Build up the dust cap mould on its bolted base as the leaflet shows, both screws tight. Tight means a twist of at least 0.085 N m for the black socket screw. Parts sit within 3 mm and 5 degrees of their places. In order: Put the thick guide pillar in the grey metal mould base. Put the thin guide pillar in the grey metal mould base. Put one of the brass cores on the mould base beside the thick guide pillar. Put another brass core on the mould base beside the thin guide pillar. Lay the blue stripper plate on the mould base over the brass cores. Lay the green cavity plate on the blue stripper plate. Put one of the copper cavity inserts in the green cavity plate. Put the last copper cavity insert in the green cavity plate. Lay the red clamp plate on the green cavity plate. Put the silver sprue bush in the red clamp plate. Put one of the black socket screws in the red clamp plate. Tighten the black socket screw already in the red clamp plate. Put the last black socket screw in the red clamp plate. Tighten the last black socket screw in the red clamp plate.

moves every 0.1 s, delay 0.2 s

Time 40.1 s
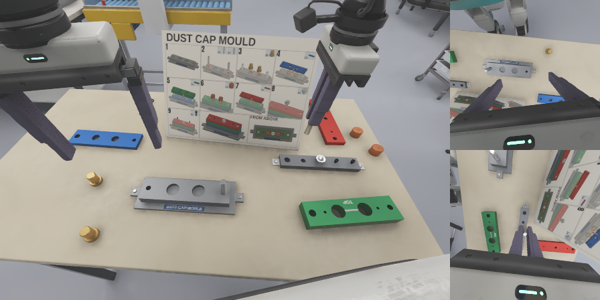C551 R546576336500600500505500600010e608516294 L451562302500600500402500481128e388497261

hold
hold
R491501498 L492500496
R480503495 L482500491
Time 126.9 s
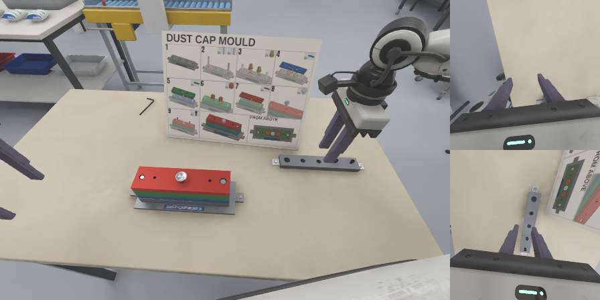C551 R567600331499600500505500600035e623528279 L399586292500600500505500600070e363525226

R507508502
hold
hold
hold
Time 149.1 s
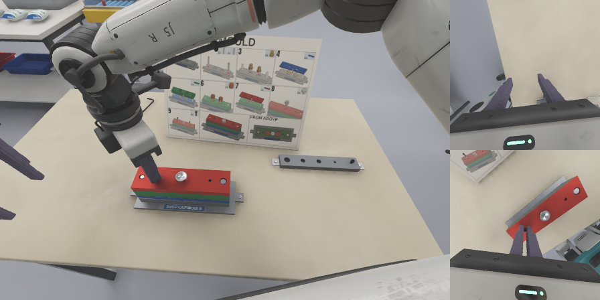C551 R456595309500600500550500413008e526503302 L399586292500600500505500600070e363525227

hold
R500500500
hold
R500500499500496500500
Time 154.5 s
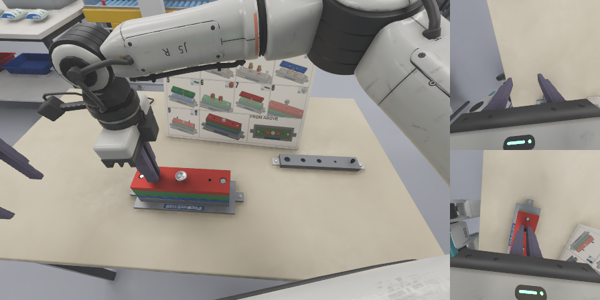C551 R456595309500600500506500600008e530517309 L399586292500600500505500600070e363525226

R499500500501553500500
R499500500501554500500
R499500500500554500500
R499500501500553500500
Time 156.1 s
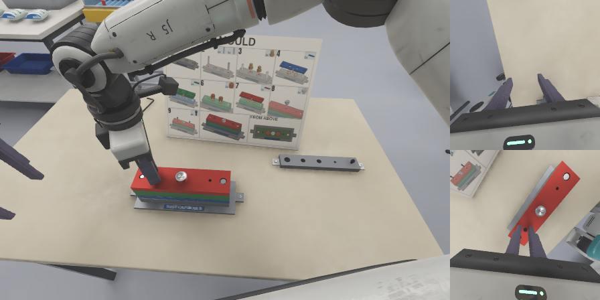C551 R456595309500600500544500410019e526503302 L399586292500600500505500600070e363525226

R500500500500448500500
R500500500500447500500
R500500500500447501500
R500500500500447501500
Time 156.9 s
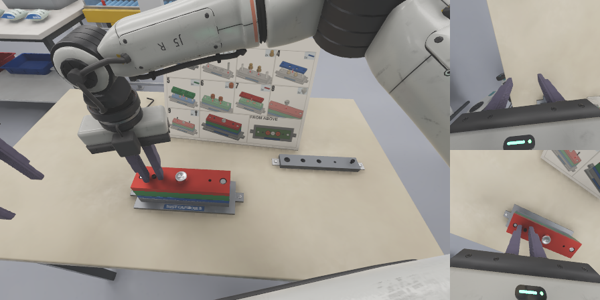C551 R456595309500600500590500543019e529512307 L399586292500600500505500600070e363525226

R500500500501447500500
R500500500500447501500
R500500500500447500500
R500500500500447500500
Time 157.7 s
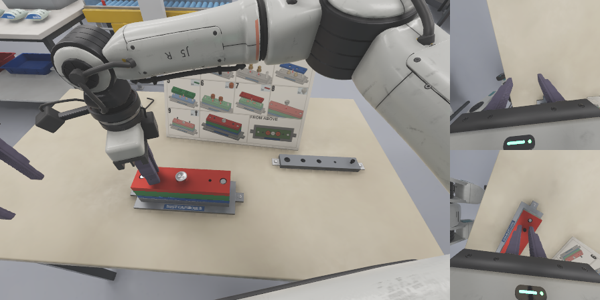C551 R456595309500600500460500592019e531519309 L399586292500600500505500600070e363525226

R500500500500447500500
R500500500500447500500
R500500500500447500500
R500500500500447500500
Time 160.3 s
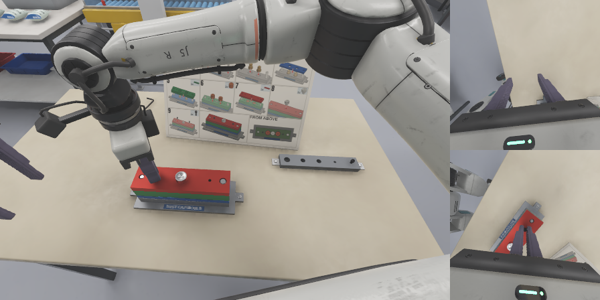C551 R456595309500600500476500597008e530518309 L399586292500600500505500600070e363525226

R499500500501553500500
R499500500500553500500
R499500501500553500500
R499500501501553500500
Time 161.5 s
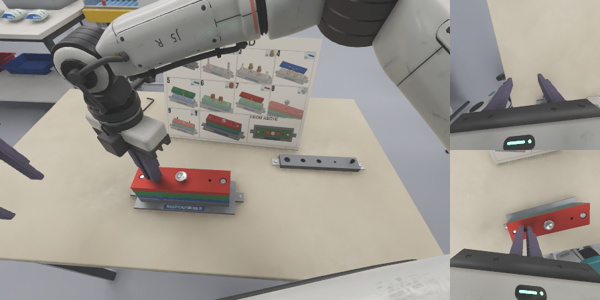C551 R456595309500600500579500439009e528506305 L399586292500600500505500600070e363525227

R499500500500530500500
R500500500500511500500
hold
hold
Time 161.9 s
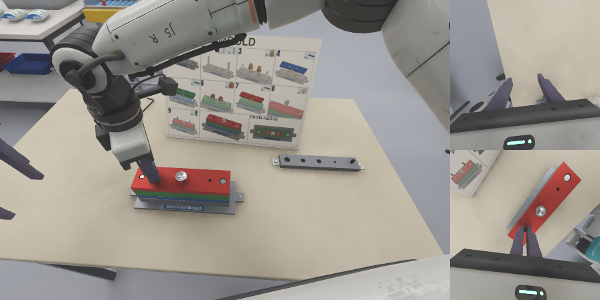C551 R456595309500600500542500409008e527504303 L399586292500600500505500600070e363525226

R500500500500500500514
hold
hold
hold
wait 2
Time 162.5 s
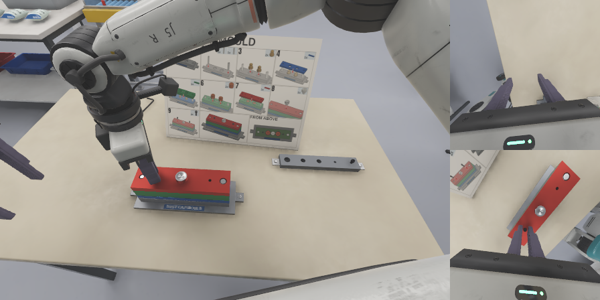C551 R456595309500600500542500409022e527504303 L399586292500600500505500600070e363525226

R500499500500500500514
R500490500
R502482501500498500500
R510482502500493500500
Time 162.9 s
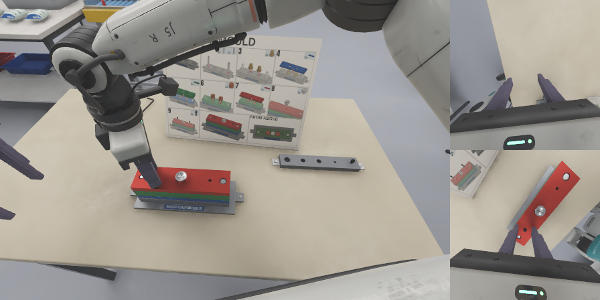C551 R456594309500600500542500409036e527503302 L399586292500600500505500600070e363525226

R520487503500486500500
R534493506500479500500
R546498508500474499500e543494509
R553500509500472499500e550496508
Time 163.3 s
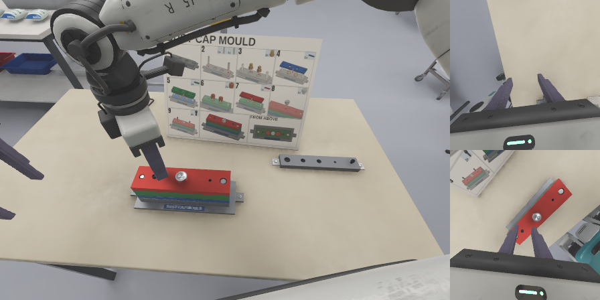C551 R465588311499600500560501420036e537499305 L399586292501600500505500600070e363525226

R556502509499470499500e555500506
R558504509499469499500
R557505510500469499500
R557506510500469499500
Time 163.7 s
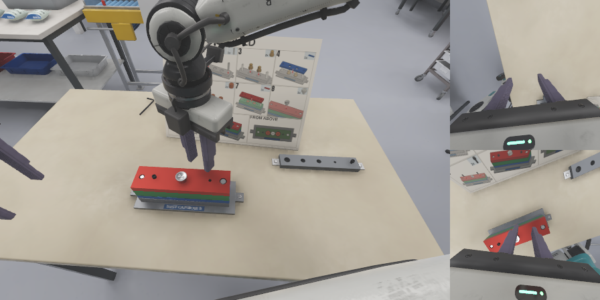C551 R489588315500600500589501455036e561499307 L399586292501600500505500600070e363525226

R557507509499469499500
R557508509499469499500
R557507510500468499500
R557507510500468500500e549514478
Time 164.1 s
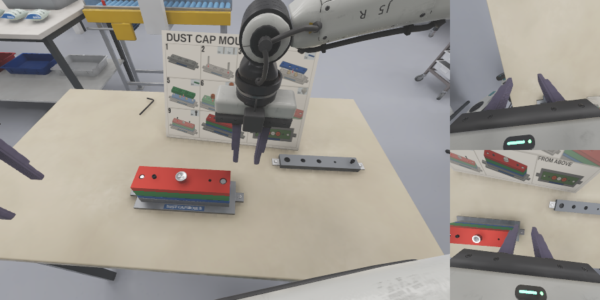C551 R512591319499600500600501495036e580503306 L399586292501600500505500600070e363525226

R557507509500469500500
R556507509500469499500
R556507509500469499500
R556507510500468499500
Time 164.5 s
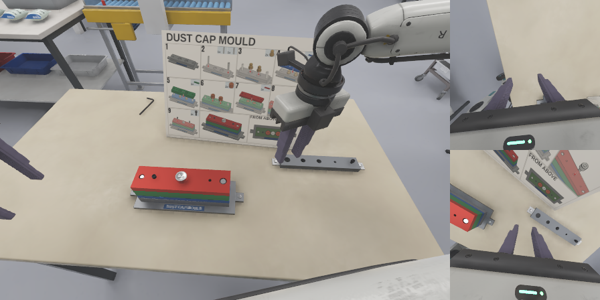C551 R537594324499600500590501543036e603511296 L399586292501600500505500600070e363525226

R557507510500468499500e530517469
R557508510500469499500e525516470
R556507510501469499500e521516471
R551506509501472499500e515512476
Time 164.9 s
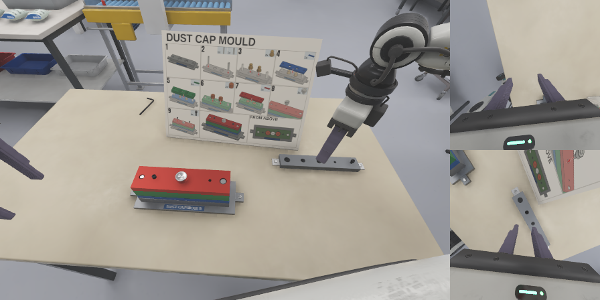C551 R566598329499600500555501583036e622522280 L399586292500600500505500600070e363525226

R542506507500477499500e510511483
R527509505500485499500e505507491
R515512503500494499500
R506508502500498499500
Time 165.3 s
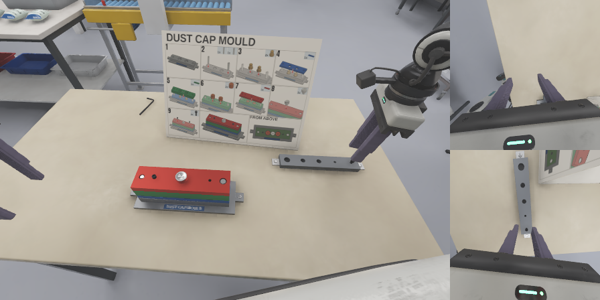C551 R584602332499600500524500597036e628527271 L399586292500600500505500600070e363525226

hold
hold
hold
hold
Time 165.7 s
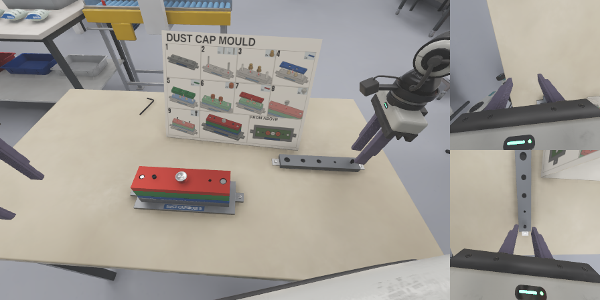C551 R586604332500600500522500598036e628527271 L399586292500600500505500600070e363525226

R500506500
R500513500
R500516500
R500514500
R500508499e502506498
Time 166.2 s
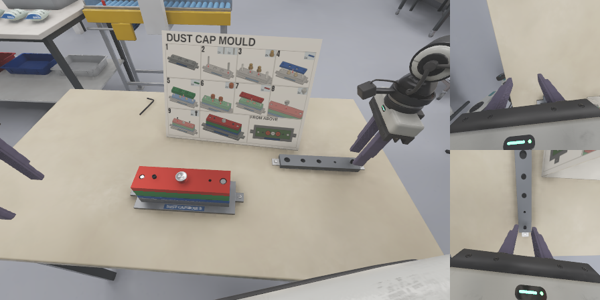C551 R586607332500600500522500598036e627528272 L399586292500600500505500600070e363525226

hold
R500500500
R500499501500500500464
hold
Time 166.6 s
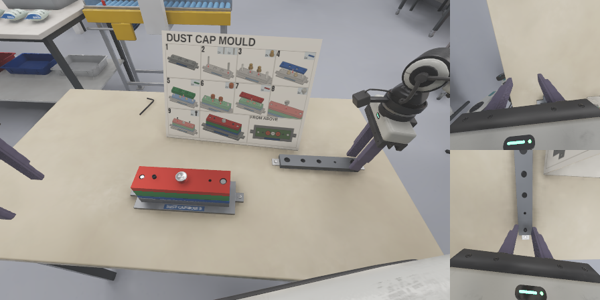C551 R586610332500600500522500598036e628529272 L399586292500600500505500600070e363525226

hold
hold
hold
hold
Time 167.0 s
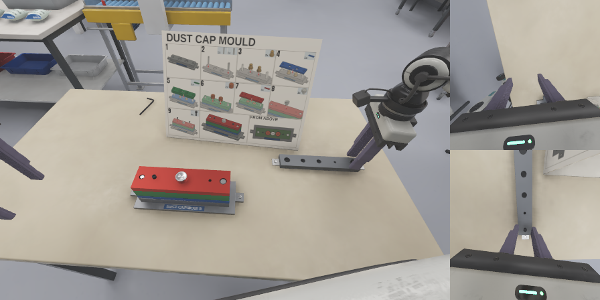C551 R586610332500600500522500598012e627529272 L399586292500600500505500600070e363525226

hold
hold
R500492500
R499483500
R496477499500498500500
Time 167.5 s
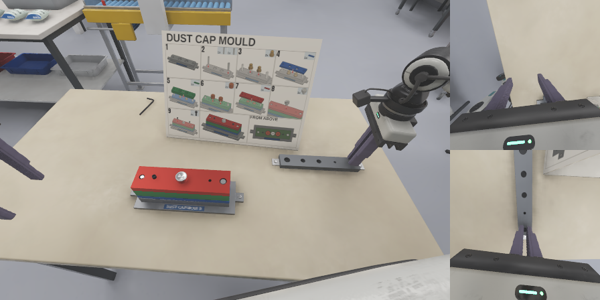C551 R586609332500600500522500598008e628529271 L399586292500600500505500600070e363525226

R491476497500494500500
R478481495500483500500
R465488492500472500500
R457491489500466500500
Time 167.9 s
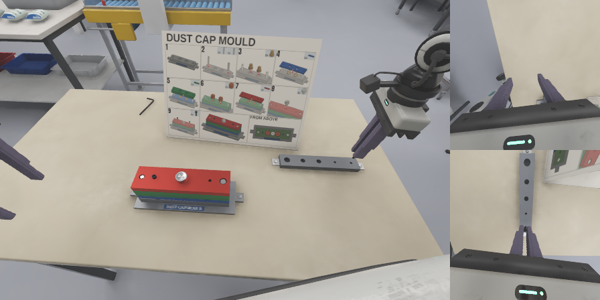C551 R582600332500600500514500599008e628528271 L399586292500600500505500600070e363525226

R453491488499464500500e486485522
R451491488499463501500e482483525
R452492489500463501500e480486525
R452492488500463501500e477487526
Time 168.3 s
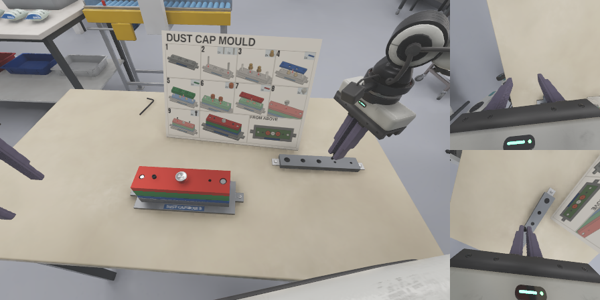C551 R560595326500600500455500589008e621522282 L399586292500600500505500600070e363525226

R452491488500463500500e474487527
R452492488500463500500e470487527
R452492489499463501500e467488526
R452491489499463501500
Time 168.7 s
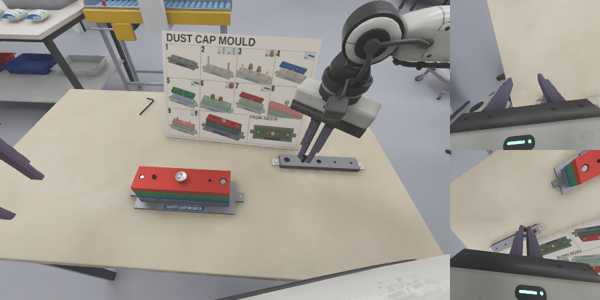C551 R539591320501600501413500550008e608515294 L399586292500600500505500600070e363525227

R452492488500463501500
R452492488500463501500
R452493489500463500500e458493519
R452495489500463500500e456494517
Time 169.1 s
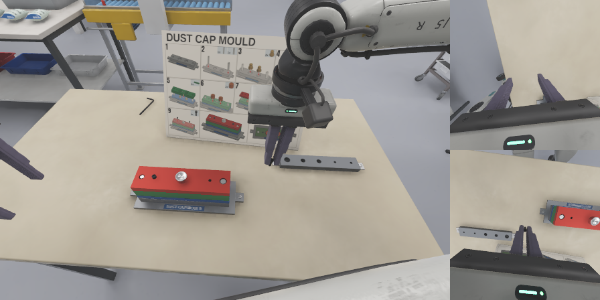C551 R517587315500600500400500494008e591511305 L399586292500600500505500600070e363525227

R452496488500463501500e456498514
R455498489500465501500e459501511
R461501491500470501500e463503508
R472506494500480501500
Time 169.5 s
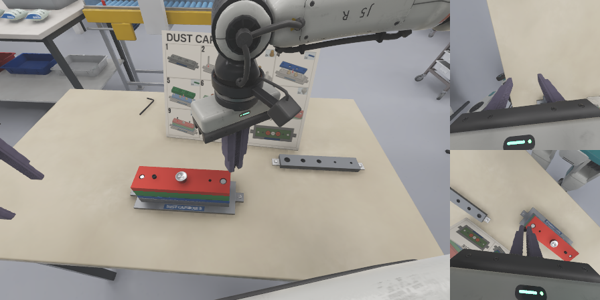C551 R496586309501600500419501441008e570510311 L399586292500600500505500600070e363525227

R485510497500491501500
R494507499500497501500
hold
hold
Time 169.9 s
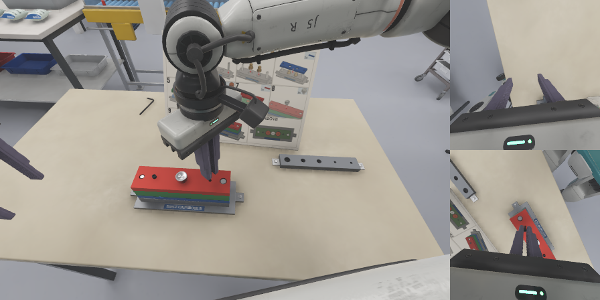C551 R488588307500600500432500427008e563512312 L399586292500600500505500600070e363525226

hold
R500501500
R501502500
R501503500
R500504501
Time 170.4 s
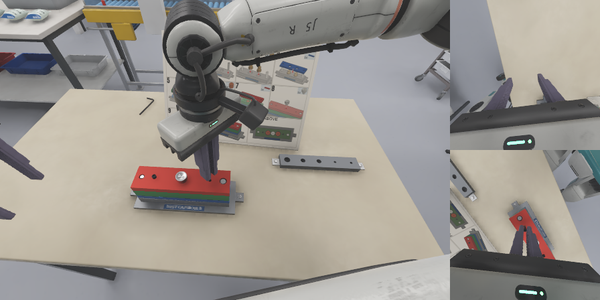C551 R488589307500600500432500427008e562512313 L399586292500600500505500600070e363525226

R500505501
R500505500
R500504499
R500504499
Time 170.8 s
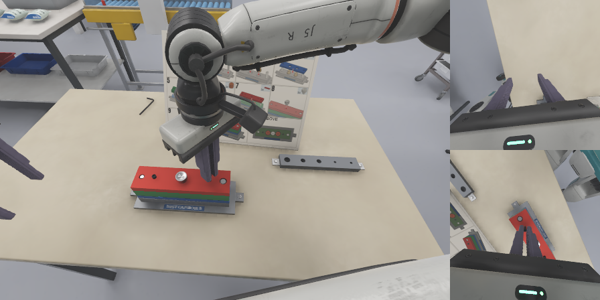C551 R488591307500600500432500427008e562513313 L399586292500600500505500600070e363525226

R500505500
R500505500
R500504500
R500504500
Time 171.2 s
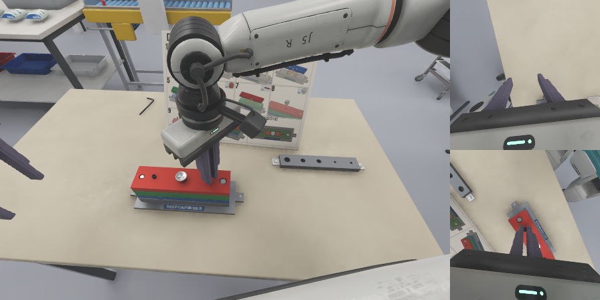C551 R488593307500600500432500427008e562514313 L399586292500600500505500600070e363525226

R500503500
hold
hold
R500501500500522500500
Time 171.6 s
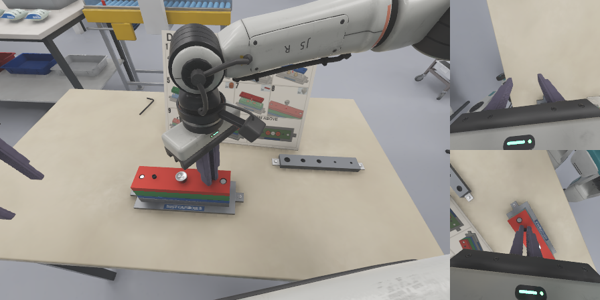C551 R488594307500600500432500427008e562515313 L399586292500600500505500600070e363525226

R500501500500543500500
R500501500500549500500e498489497
R500501500500550500500
R500501500500550500500
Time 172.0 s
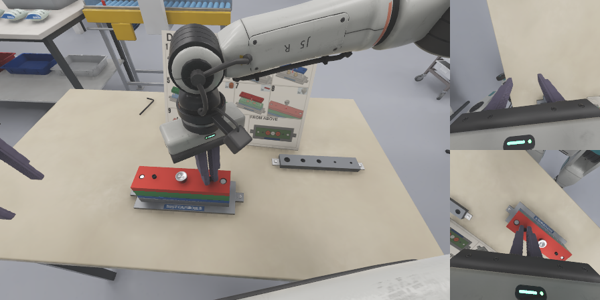C551 R488594307500600500408500461008e562514313 L399586292500600500505500600070e363525226

R500501500500550500500
R500501500500550500500
R500501500500550500500e498490497
R500501500500550500500
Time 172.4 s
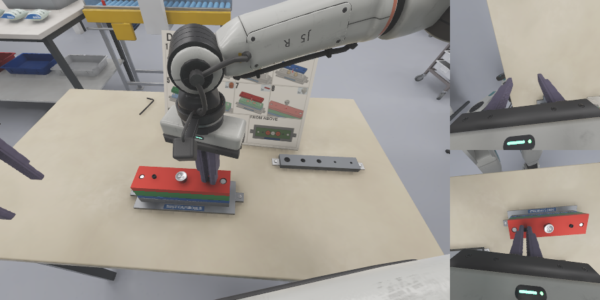C551 R488594307500600500411500545008e561509312 L399586292500600500505500600070e363525227

R500501500500550500500
R500501500500550500500e497489496
R500501500500550500500
R500501500500550500500
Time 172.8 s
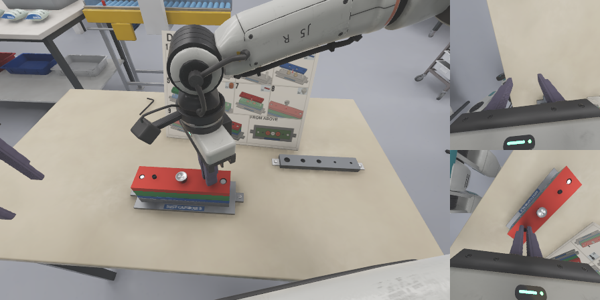C551 R488595307500600500468500595008e559505310 L399586292500600500505500600070e363525226

R500501500500550500500e496488494
R500501500500550500500
R500501500500550500500
R500501500500550500500
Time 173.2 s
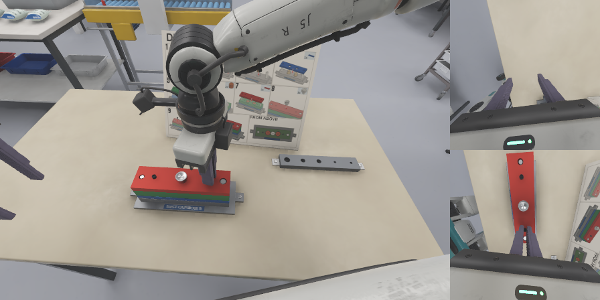C551 R488594307500600500544500590008e558499308 L399586292500600500505500600070e363525227

R500501500500550500500e493486492
R500501500500550500500
R500501500500550500500
R500501500500550500500
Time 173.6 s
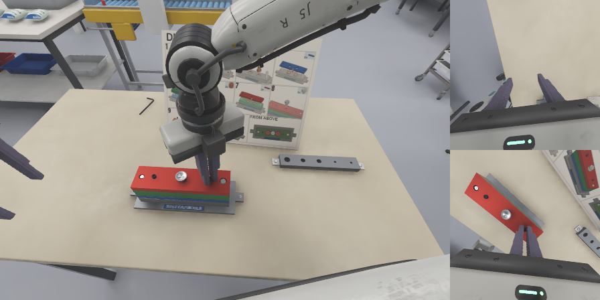C551 R488594307500600500594500533008e555493304 L399586292500600500505500600070e363525227

R500501499500550500500
R500501499500549500500
R500501500500549500500e487484487
R500501500500550500500
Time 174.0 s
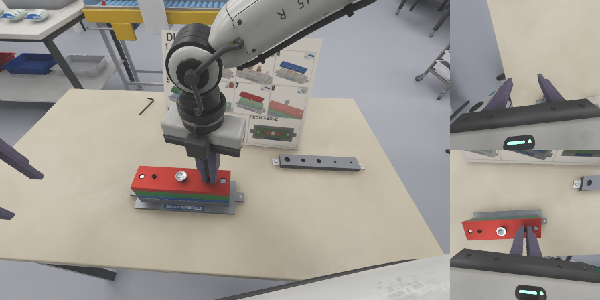C551 R488594307499600500594501467008e553489301 L399586292500600500505500600070e363525226

R500501500500547499510
R500501500500528499500
R500500500500509500500
hold
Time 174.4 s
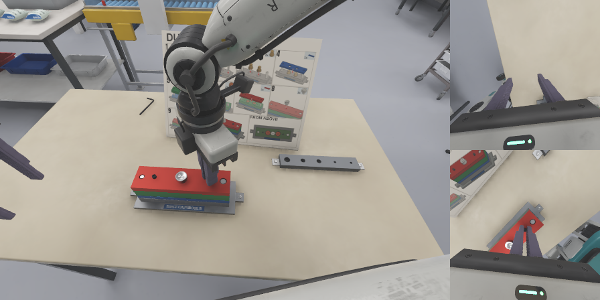C551 R488594307500600500548500413008e547482295 L399586292500600500505500600070e363525227

hold
R500500500
R500500500500496500500
R500500500500477500500
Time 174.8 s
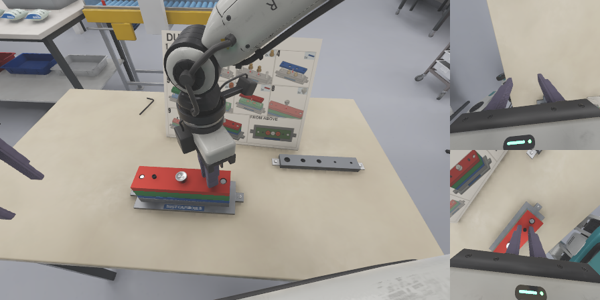C551 R488595307500600500547500412018e547482295 L399586292500600500505500600070e363525226

R500500500500457500500
R500500500500448500500
R499500500500447500500
R499500500500447500500
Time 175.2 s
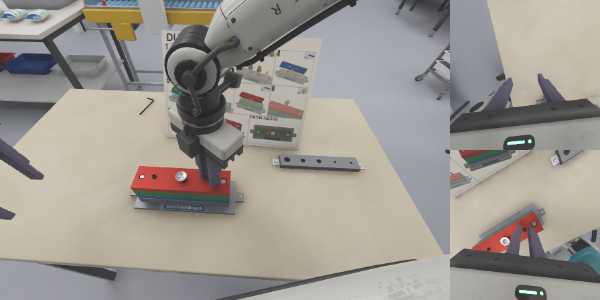C551 R488595307500600500587500450018e551487299 L399586292500600500505500600070e363525226

R500500500500447500500
R500500500500447500500
R500500500500447500500e507513508
R500500500500447500500
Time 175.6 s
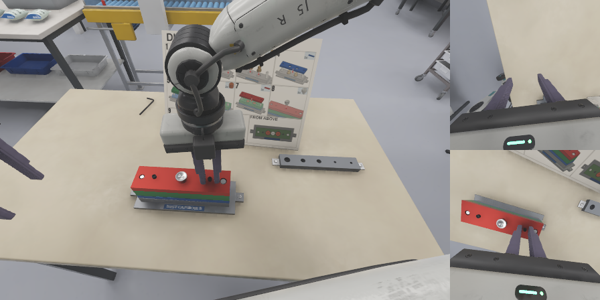C551 R488595307500600500595500530018e555494305 L399586292500600500505500600070e363525226

R500500500500446500500
R500500500500446500500
R500501500500447500500e505511506
R500501500500447500500
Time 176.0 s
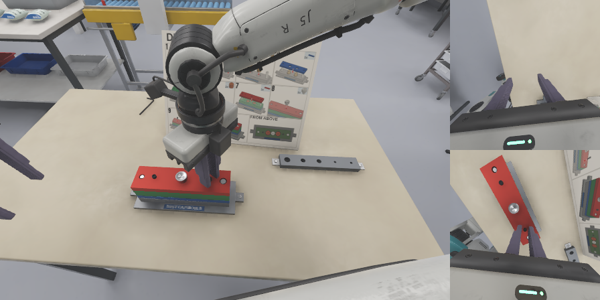C551 R488594307500600500542500591018e558500308 L399586292500600500505500600070e363525226

R500500500499447500500
R500500500499447500500
R500500500500447500500e503509503
R500500500500447500500
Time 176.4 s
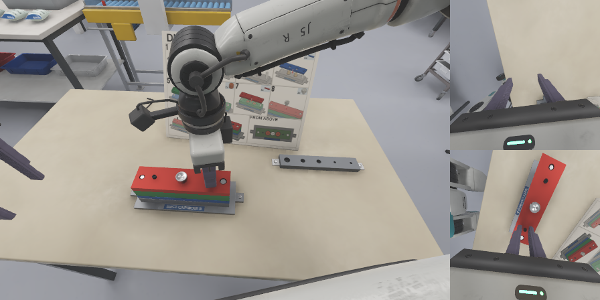C551 R488595307500600500462500593018e560506311 L399586292500600500505500600070e363525226

R500500500500447500500
R500500500500447500500e502508503
R500500500500447500500
R500500500500446500500
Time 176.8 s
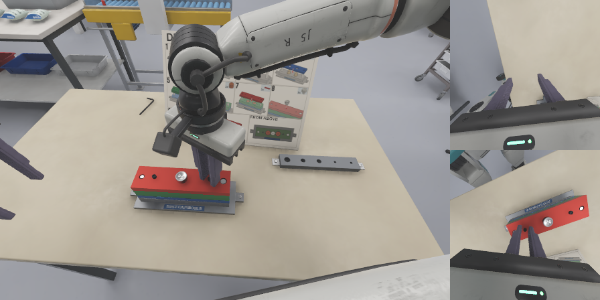C551 R488595307500600500407500536018e561510312 L399586292500600500505500600070e363525226

R500500500500446500500
R500500500500447500500e500505501
R500500500500447500500
R500500500500447500500
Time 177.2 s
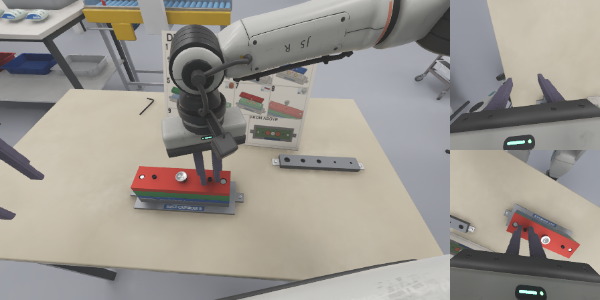C551 R488594307500600500411500455018e562514313 L399586292500600500505500600070e363525226

R500500500500451500481
R500500500501469500500
R500500500501488500500
hold
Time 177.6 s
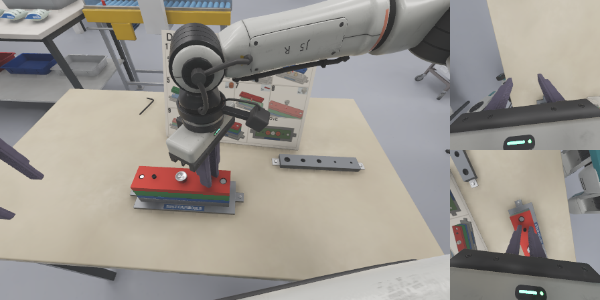C551 R488594307500600500458500409012e562517314 L399586292500600500505500600070e363525226

hold
hold
hold
R500500500500523500500
R500500500500546500500e498491498
